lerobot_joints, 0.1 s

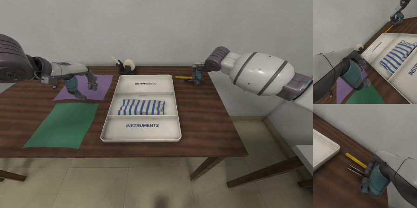R joints 101 49 -76 93 49 -60 49, 874 -254 826, 3 1 -100, 100 2 3, 4, tips 24 40 133, 27 73 135, 8 54 81. L joints 123 81 -90 134 63 -59 42, 610 293 973, 9 0 -100, -95 31 -8, 40, tips 21 -28 153, 30 -88 155, 6 -88 155. Torso joints 375. Base. Head 0 49. Camera 233 0 1322, 66 0 -75, 0 -100 0
{"right_j1.pos": 100.7, "right_j2.pos": 49.3, "right_j3.pos": -76.2, "right_j4.pos": 93.0, "right_j5.pos": 48.9, "right_j6.pos": -60.4, "right_j7.pos": 49.0, "right_grip.pos": 3, "right_thumb_x.pos": 24.3, "right_thumb_y.pos": 39.7, "right_thumb_z.pos": 133.2, "right_index_x.pos": 26.8, "right_index_y.pos": 73.1, "right_index_z.pos": 135.3, "right_middle_x.pos": 8.4, "right_middle_y.pos": 54.4, "right_middle_z.pos": 81.4, "left_j1.pos": 122.6, "left_j2.pos": 81.2, "left_j3.pos": -89.8, "left_j4.pos": 134.0, "left_j5.pos": 63.1, "left_j6.pos": -58.6, "left_j7.pos": 42.3, "left_grip.pos": 34, "left_thumb_x.pos": 21.4, "left_thumb_y.pos": -27.6, "left_thumb_z.pos": 153.2, "left_index_x.pos": 29.8, "left_index_y.pos": -88.0, "left_index_z.pos": 154.5, "left_middle_x.pos": 6.0, "left_middle_y.pos": -88.1, "left_middle_z.pos": 154.6, "t1.pos": 375.2, "forward.pos": 0.0, "left.pos": 0.0, "turn_left.pos": 0.0, "pan.pos": 0.1, "tilt.pos": 48.6}

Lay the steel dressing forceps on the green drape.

{"right_j1.pos": 101.1, "right_j2.pos": 49.4, "right_j3.pos": -76.5, "right_j4.pos": 93.0, "right_j5.pos": 49.3, "right_j6.pos": -60.5, "right_j7.pos": 49.0, "right_grip.pos": 0, "right_thumb_x.pos": 24.9, "right_thumb_y.pos": 42.6, "right_thumb_z.pos": 132.3, "right_index_x.pos": 27.1, "right_index_y.pos": 70.5, "right_index_z.pos": 133.9, "right_middle_x.pos": 8.3, "right_middle_y.pos": 54.4, "right_middle_z.pos": 81.3, "left_j1.pos": 122.6, "left_j2.pos": 81.2, "left_j3.pos": -89.8, "left_j4.pos": 134.0, "left_j5.pos": 63.1, "left_j6.pos": -58.6, "left_j7.pos": 42.2, "left_grip.pos": 34, "left_thumb_x.pos": 21.8, "left_thumb_y.pos": -28.2, "left_thumb_z.pos": 153.2, "left_index_x.pos": 29.8, "left_index_y.pos": -87.7, "left_index_z.pos": 154.5, "left_middle_x.pos": 5.5, "left_middle_y.pos": -87.9, "left_middle_z.pos": 154.6, "t1.pos": 375.0, "forward.pos": 0.0, "left.pos": -0.1, "turn_left.pos": 0.0, "pan.pos": 0.2, "tilt.pos": 48.6}
